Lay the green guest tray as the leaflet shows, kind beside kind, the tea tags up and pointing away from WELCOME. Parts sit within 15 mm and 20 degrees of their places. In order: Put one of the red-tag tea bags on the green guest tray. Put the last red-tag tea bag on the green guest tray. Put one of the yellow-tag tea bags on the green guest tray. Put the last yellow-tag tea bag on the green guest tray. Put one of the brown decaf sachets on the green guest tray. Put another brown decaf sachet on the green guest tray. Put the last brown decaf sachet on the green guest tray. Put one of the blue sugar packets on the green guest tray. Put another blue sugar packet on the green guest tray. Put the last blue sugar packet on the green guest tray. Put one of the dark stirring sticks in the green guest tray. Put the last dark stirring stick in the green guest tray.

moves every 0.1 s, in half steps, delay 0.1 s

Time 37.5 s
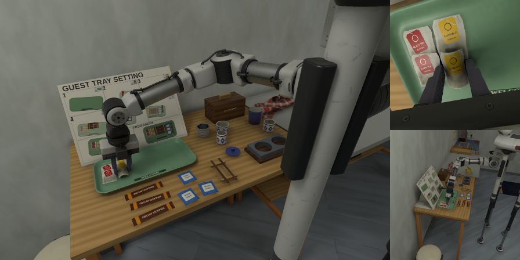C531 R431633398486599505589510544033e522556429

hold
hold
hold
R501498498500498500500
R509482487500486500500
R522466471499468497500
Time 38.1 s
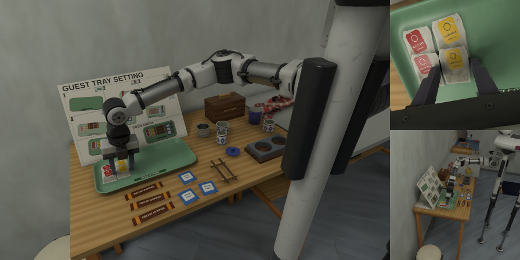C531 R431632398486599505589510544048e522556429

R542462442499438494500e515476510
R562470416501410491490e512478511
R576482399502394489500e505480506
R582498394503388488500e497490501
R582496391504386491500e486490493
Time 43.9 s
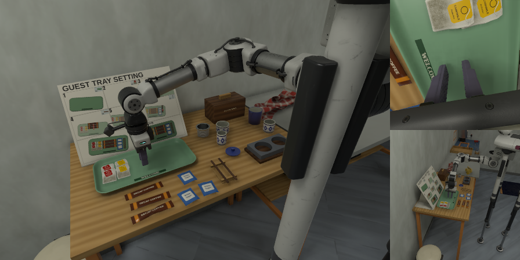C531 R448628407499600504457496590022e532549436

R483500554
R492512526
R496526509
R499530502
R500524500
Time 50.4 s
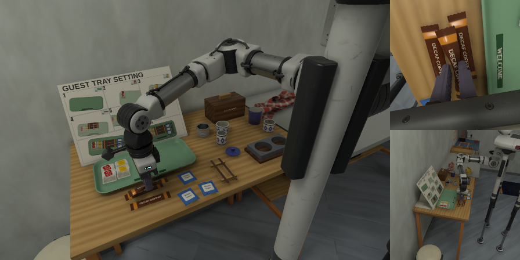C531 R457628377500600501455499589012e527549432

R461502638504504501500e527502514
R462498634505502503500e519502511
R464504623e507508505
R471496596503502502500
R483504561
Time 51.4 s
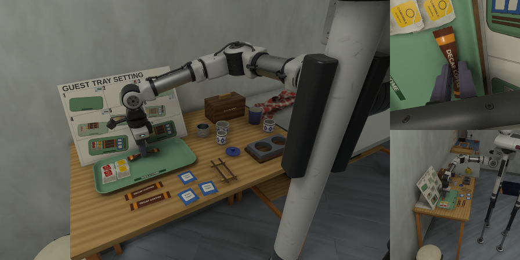C531 R444632420498600504457495590012e532552436

hold
hold
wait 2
R500500500500500500520
hold
hold
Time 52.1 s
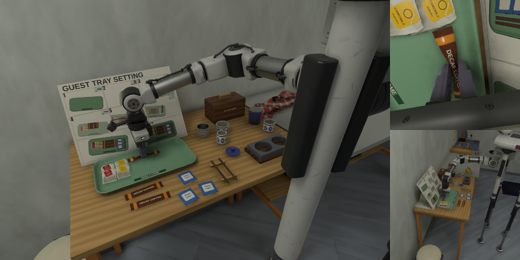C531 R444633420498600505457495590012e532553435

hold
hold
hold
R503490492
R505474479
R509460451498498499500e499472502
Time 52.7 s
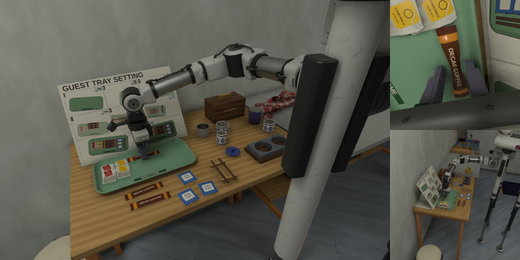C531 R444633419498600505457495590032e532553435

R516458419
R522470394497496498500e488476492
R525486379495496497500e479488488
R526496377495496497500e476494486
R522498382496498499500e472496484
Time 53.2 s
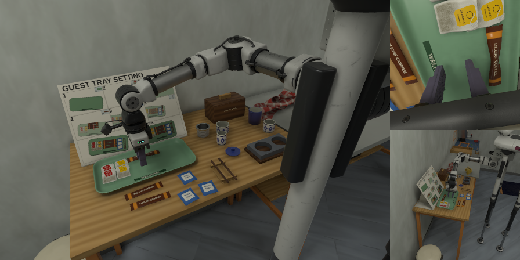C531 R449625398499600503455497589032e530548434

R521510403497498498500
R514518434497498498500
R508520464
R503512485
hold
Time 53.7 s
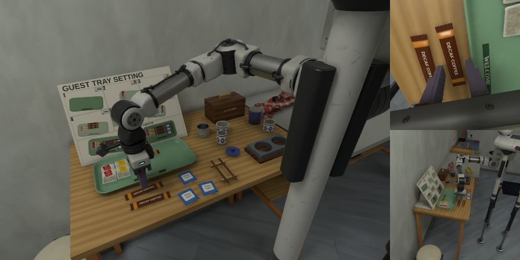C531 R454628377500600500454500589032e524549431

hold
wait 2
R500504500
R502510501
R502524501
R502536501
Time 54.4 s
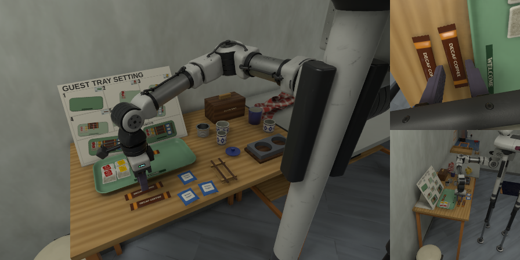C531 R454629377500600500454500589032e524550431

R501536498
R498524499
R500512500
R500504500
hold
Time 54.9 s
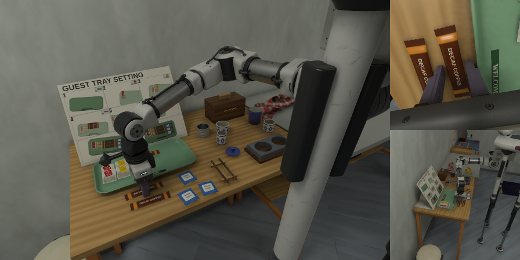C531 R454635377500600500454500589032e524554430

hold
R502504501500500500494
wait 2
R500504500
R500504500500500500496
hold
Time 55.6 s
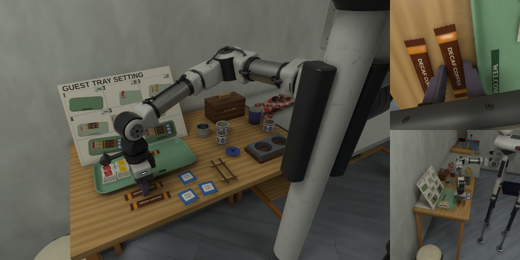C531 R454635377500600500454500589022e524554430

hold
hold
hold
R500502500
R500488500
R500472500e502478504
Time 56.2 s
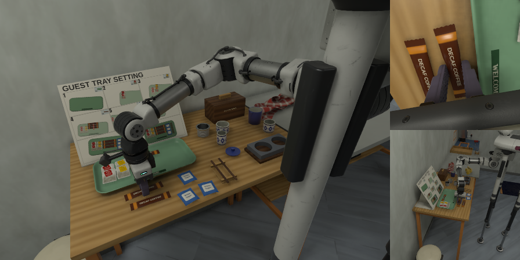C531 R454635377500600500454500589022e524554430

R500462500
R500462500
R500476500
hold
hold
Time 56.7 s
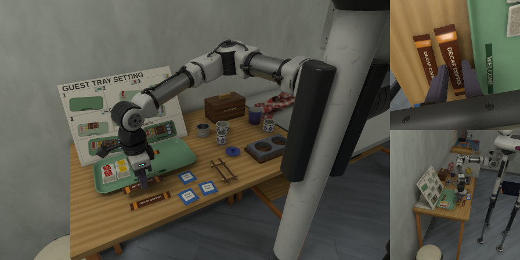C531 R454627377500600500454500589022e525550431

hold
R498500518
R493500542502500501500
R487500579503502502500e529492518
R482500609503504502500e531494519
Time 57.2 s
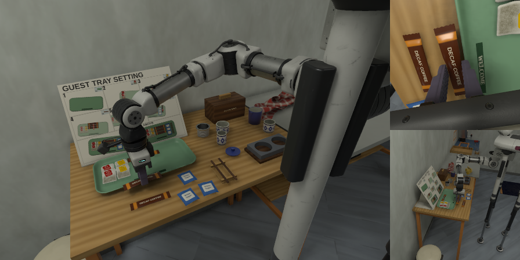C531 R453627382500600501454499589022e526550432

R481500627506504502500e537494520
R482500626506504502500e532496517
R487502597e518500510
R489500565502502501500
R494516530502502501500
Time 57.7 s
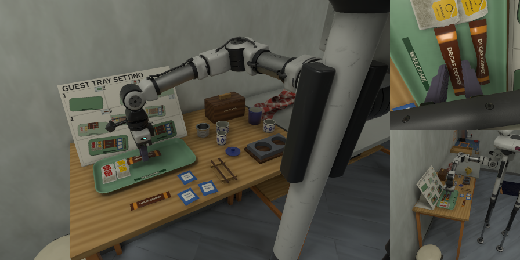C531 R448627410498600504456496590022e533549436

R498528511
R500528500
R500522500
hold
R500504500
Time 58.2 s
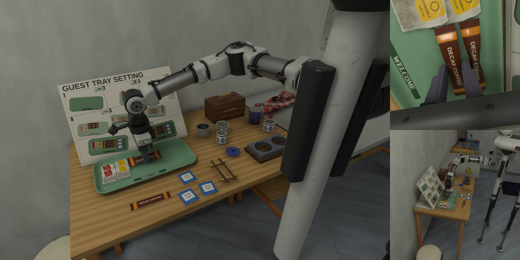C531 R448633413498600505457495590022e534552436

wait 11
R500500500500500500510
hold
hold
hold
hold
hold
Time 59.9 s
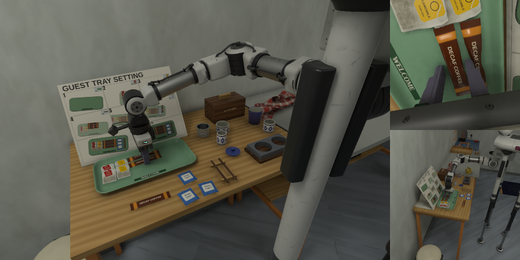C531 R448633413498600505457495590032e533552436

R500498500
R499484497
R502470489
R509470465e498478499
R518482435498502499508e497482498
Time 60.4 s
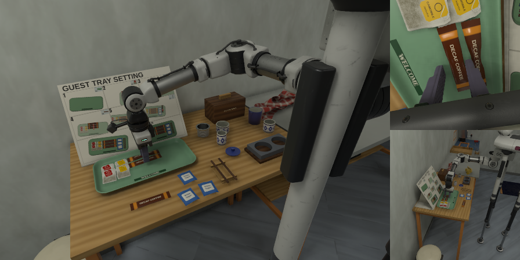C531 R448629412498600505457495590032e534551436

R526492402497502498500e486492493
R530496378496504499500e481498489
R535500364494504498500e470500484
R535502367495504497500e464502478
R530504385e461502476
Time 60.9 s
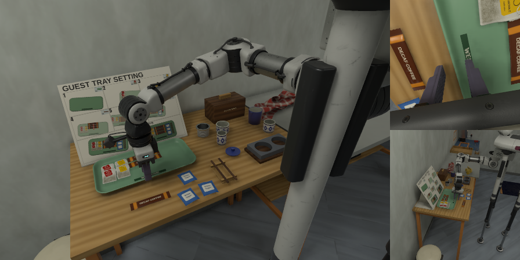C531 R456627384499600502460498592032e530549434

R527516407497502498500e468514480
R517522444
R508538471
R503540492
R498524499
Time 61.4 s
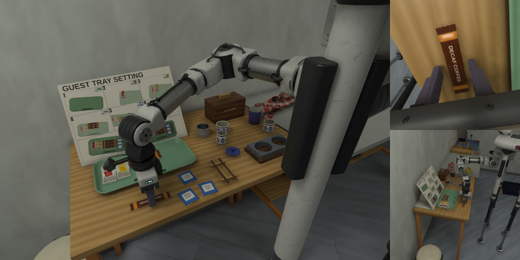C531 R461634367500600501461500592040e523552430

R500510500
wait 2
R500504500500500500486
R502504501
R500504500
hold
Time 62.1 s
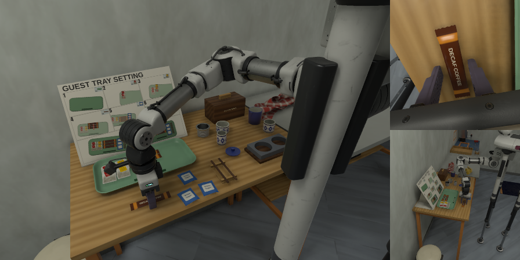C531 R461635367500600500461500592040e522554429

R498504499500500500486
hold
hold
hold
hold
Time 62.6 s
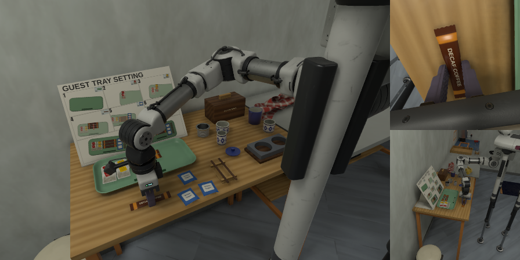C531 R461635367500600500461500592022e522554429

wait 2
R500500500
R500488500
R500472500
R500462500
R500462500
